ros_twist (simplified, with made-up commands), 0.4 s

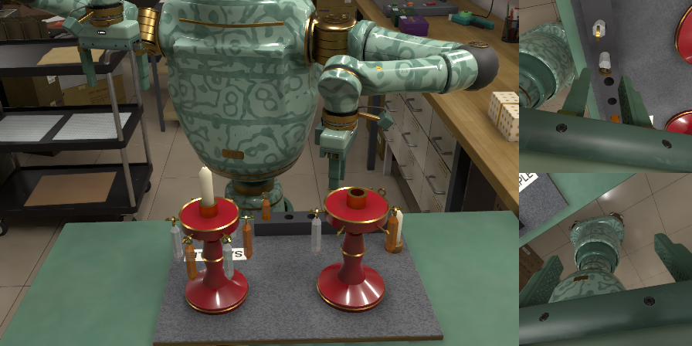R 383 -151 322, 0 0 -100, 0 -100 0, 110. L 352 298 137, 0 0 -100, 100 -9 0, 33. Base. Camera 1252 421 670, -83 -26 -50, -29 96 -3

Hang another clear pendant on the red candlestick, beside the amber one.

right_twist: {linear: {x: 0.000, y: 0.000, z: 0.000}, angular: {x: 0.00, y: 0.00, z: 0.00}}
right_gripper: {position: 0.110}
left_twist: {linear: {x: 0.000, y: 0.001, z: -0.047}, angular: {x: 0.00, y: 0.00, z: 0.00}}
left_gripper: {position: 0.033}
cmd_vel: {linear: {x: 0.000, y: 0.000}, angular: {z: 0.000}}
